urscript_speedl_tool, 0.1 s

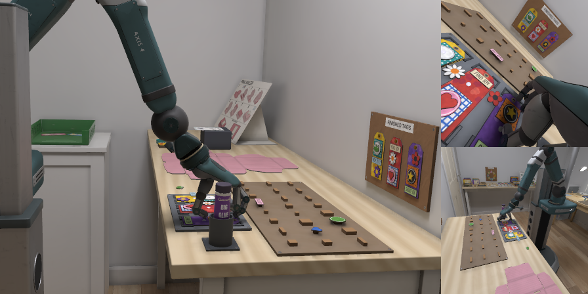R 13 334 1030, 0 100 0, 99 0 16, 35, tips 15 13 110, 15 81 111, 6 43 74. Base. Camera 343, 1 17 99, 100 -4 0

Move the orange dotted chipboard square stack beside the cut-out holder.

speedl(in_tool([-0.002, 0.000, 0.032, 0.00, 0.00, 0.00]), a=5)
rq_move(163)
set_thumb([0.000, 0.000, 0.000])
set_index([0.000, 0.000, 0.000])
set_middle([0.000, 0.000, 0.000])
set_base([0.000, 0.000, 0.00])
